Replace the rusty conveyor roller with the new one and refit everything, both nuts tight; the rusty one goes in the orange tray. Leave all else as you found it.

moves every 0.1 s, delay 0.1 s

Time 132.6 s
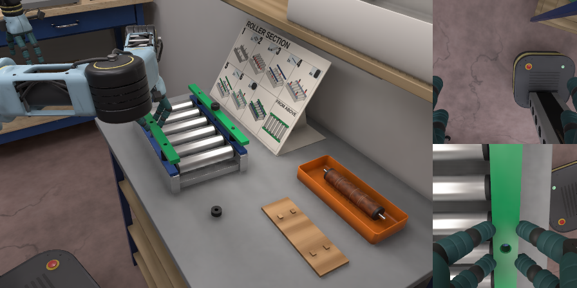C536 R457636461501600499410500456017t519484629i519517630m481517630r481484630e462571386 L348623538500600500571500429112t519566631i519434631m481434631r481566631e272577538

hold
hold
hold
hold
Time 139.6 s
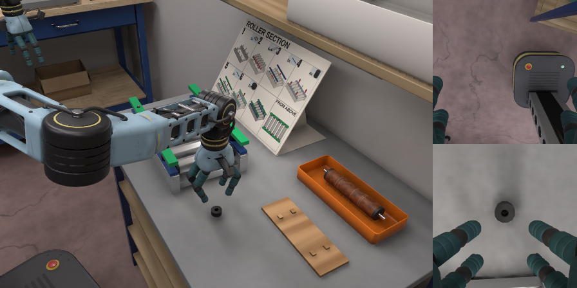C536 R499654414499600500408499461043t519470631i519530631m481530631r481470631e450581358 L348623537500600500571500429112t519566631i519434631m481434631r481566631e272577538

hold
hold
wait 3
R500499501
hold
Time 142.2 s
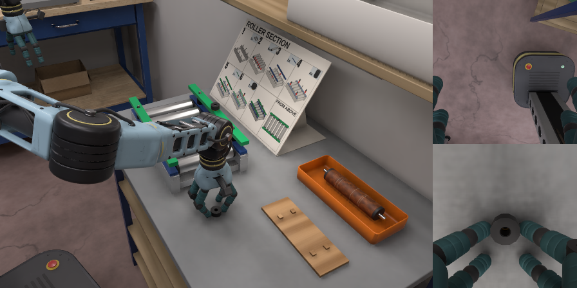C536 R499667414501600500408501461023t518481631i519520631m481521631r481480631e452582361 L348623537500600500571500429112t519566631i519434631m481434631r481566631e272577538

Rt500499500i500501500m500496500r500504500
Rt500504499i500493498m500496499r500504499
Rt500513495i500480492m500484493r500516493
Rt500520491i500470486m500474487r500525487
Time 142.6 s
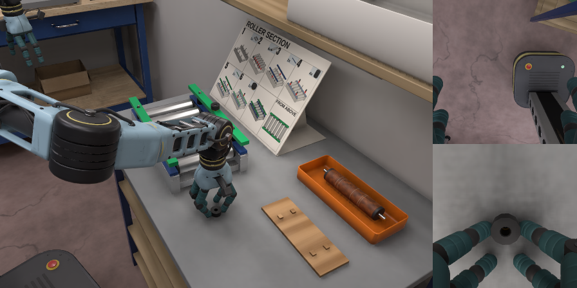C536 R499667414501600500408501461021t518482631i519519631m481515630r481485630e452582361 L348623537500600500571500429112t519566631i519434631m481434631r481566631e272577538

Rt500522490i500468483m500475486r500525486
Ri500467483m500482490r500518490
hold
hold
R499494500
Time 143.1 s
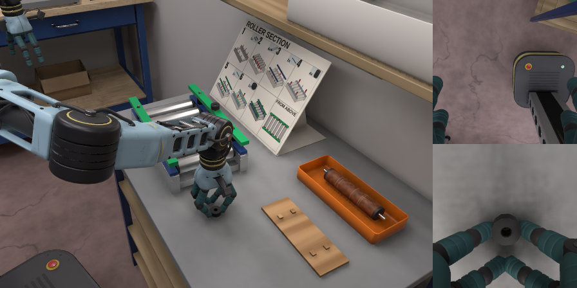C536 R499667414501600500408501461018t518484630i519519631m481505626r481495626e452582361 L348623537500600500571500429112t519566631i519434631m481434631r481566631e272577538

R499487500500498500500
R499473500500495500500
R499459500500491500500
R499446500500488500500
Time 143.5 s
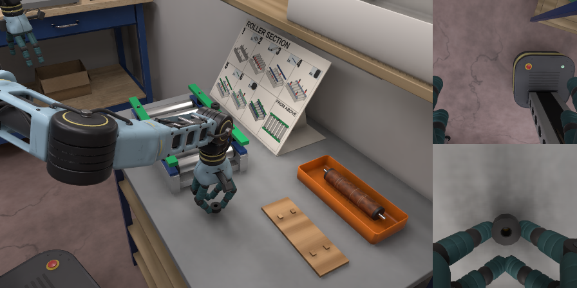C536 R499662414501600500409501458018t518484630i519519631m481505627r481495626e451582360 L348623537500600500571500429112t519566631i519434631m481434631r481566631e272577538

R498438501500485500500
R492436507500482500500
R485440515499480501500
R474454528499480501500
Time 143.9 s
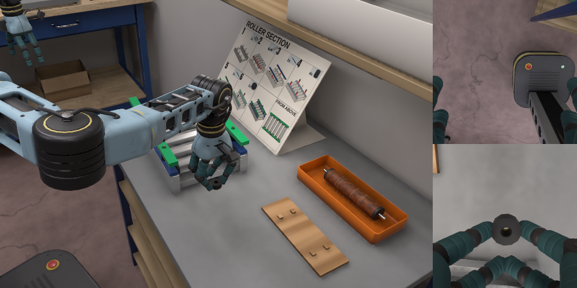C536 R498646415501600501416501446018t518484630i519519631m481505627r481495626e449580356 L348623537500600500571500429112t519566631i519434631m481434631r481566631e272577538

R465469539499480501500
R458484547499481500500e512490517 Le500501500
R454493551500482500500
R453497552500483500500
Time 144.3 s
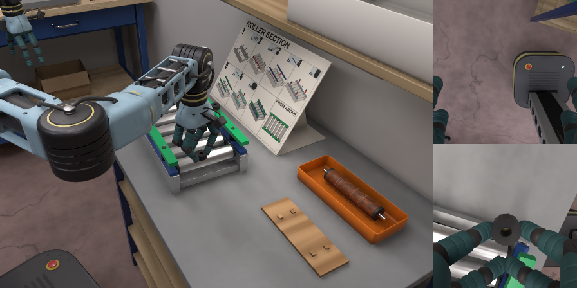C536 R489633425501600500430500429018t518484630i519519631m481505627r481495626e451579359 L348623537500600500571500429112t519566631i519434631m481434631r481566631e272577538

R453499551500483501500
R453500551500483501500
R453500552501483501500e517488539
R453500552501483501500 Le500499499
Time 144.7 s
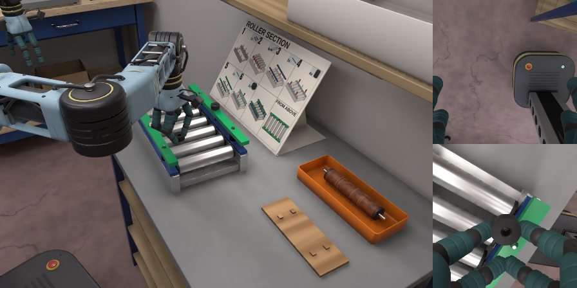C536 R474633442501600499445500417018t518484630i519519631m481505627r481495626e456575368 L348623538500600500571500429112t519566631i519434631m481434631r481566631e272577538

R453500552501483501500
R454500550500484501500
R457501546500485501500
R466504536501488500500
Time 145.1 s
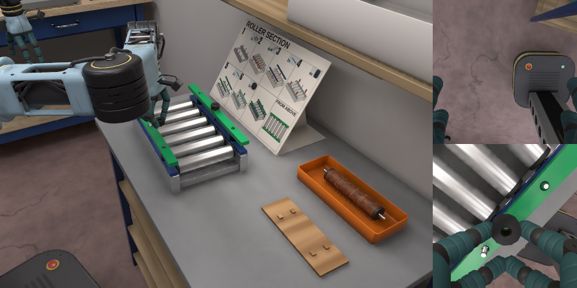C536 R458633461501600499463500407018t518484630i519519631m481505627r481495626e461570383 L348623538500600500571500429112t519566631i519434631m481434631r481566631e272577538

R476507525501492500500
R487507513
R494504505501498501500
hold
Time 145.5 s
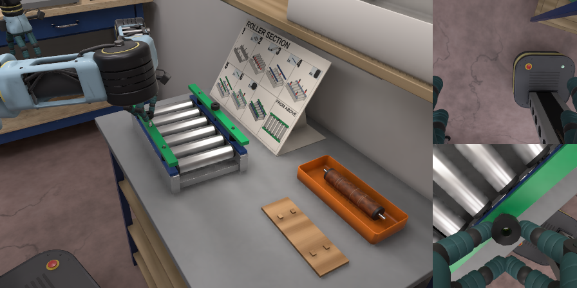C536 R450635469501600499472500404018t518484630i519519631m481505627r481495626e463570394 L347623538500600500571500429112t519566631i519434631m481434631r481566631e272577538

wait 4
Ri500466482
R499500498
hold
hold
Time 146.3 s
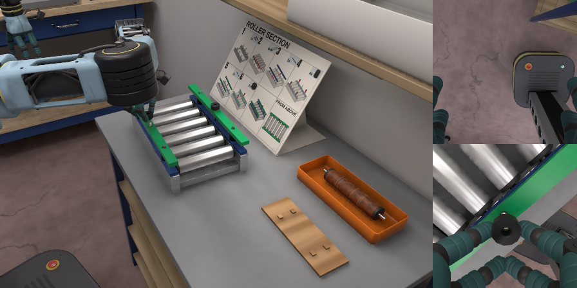C536 R450635469500600500472500404018t518484630i519518631m481505627r481495626e463570394 L348623538500600500571500429112t519566631i519434631m481434631r481566631e272577538

hold
R501503500
R502506501
R502508502
R501509501
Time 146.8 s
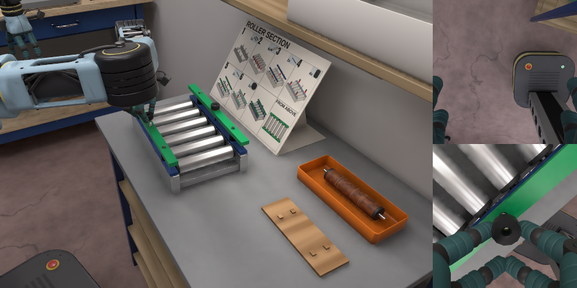C536 R450636469500600500472500404018t518484630i519518631m481505627r481495626e463570394 L348623538500600500571500429112t519566631i519434631m481434631r481566631e272577538

R500509500
R500509499
hold
R500503499
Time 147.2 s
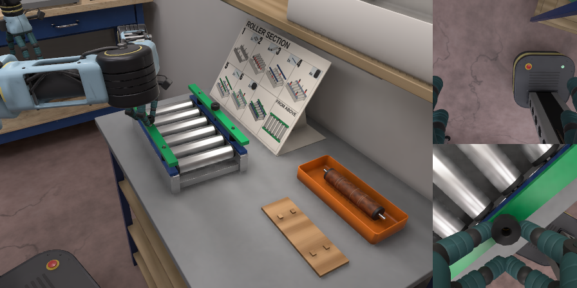C536 R451639470500600500472500404018t518484630i519518631m481505627r481495626e463571395 L348623538500600500571500429112t519566631i519434631m481434631r481566631e272577538

hold
hold
R502500503500525500500
R504500506500550500500e500498507
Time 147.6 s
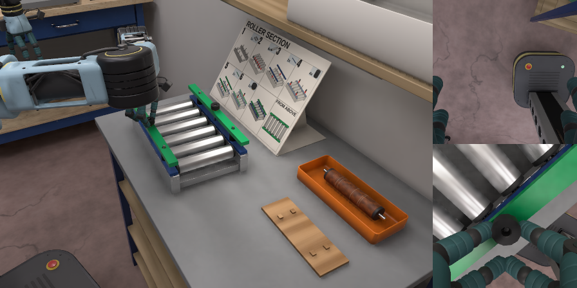C536 R451640470500600500472500404018t518484630i519519631m481505627r481495626e463572395 L347623538500600500571500429112t519566631i519434631m481434631r481566631e272577538

R507500508500570500500e500498508
R509500508501577500500e500498507
R511500506501579499500e500499505
R512500503501579499500t501520492e500499502
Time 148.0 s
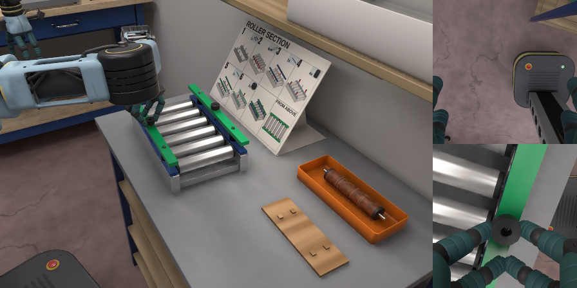C536 R452640472500600500428500431018t518484630i519519631m481505627r481495626e463571397 L347623538500600500571500429112t519566631i519434631m481434631r481566631e272577538

R512500501500579500500e500499500
R512500498500579500500e500499498
R512500496500579500500e500499495
R510500493500580499500e499497495
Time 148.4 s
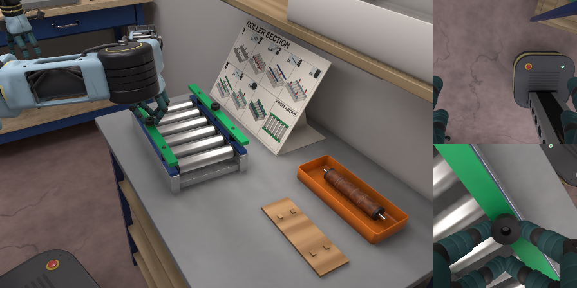C536 R456640473500600500401500512018t519484631i519518631m481505627r481495626e463571398 L347623538500600500571500429112t519566631i519434631m481434631r481566631e272577538

R509500491501580499500e499497492
R506500489501580500500
R504500488501579500500
R501500487500579500500
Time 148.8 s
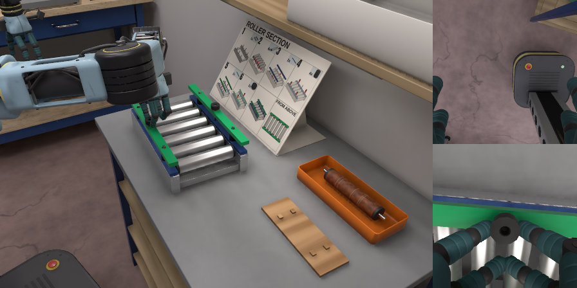C536 R459640470501600500457500590018t519483631i519518631m481505627r481495626e463570395 L347623537500600500571500429112t519566631i519434631m481434631r481566631e272577538

R499500487500579500500e499499489
R496500488500580500500e499498490
R493500489501580500500e498496491
R491500491501580500500
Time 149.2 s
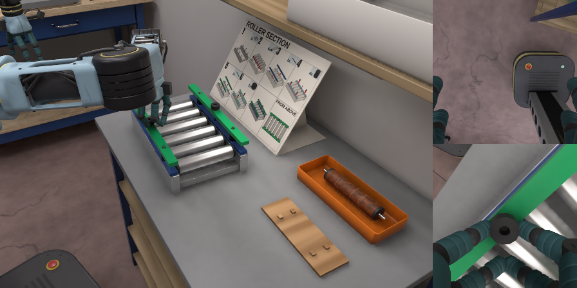C536 R459640466500600500543500590018t519483631i519517631m481505627r481495626e462570391 L347623538500600500571500429112t519566631i519434631m481434631r481566631e272577538

R489500493501580500500
R488500496500580500500
R488500499500580500500e500497503
R488500502500579500500
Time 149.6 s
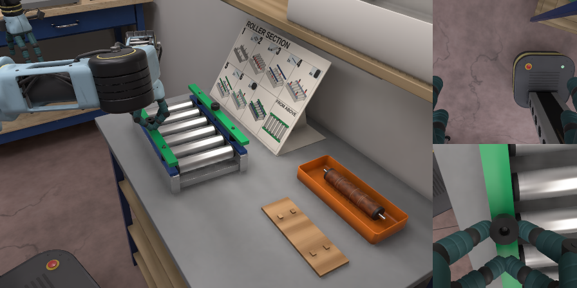C536 R457640464500600500594499534018t519482631i519517631m481505627r481495626e462570389 L347623537500600500571500429112t519566631i519434631m481434631r481566631e272578538

R488500504500579500500
R490500506501575500500
R493500505501555500500
R497500503501531500500
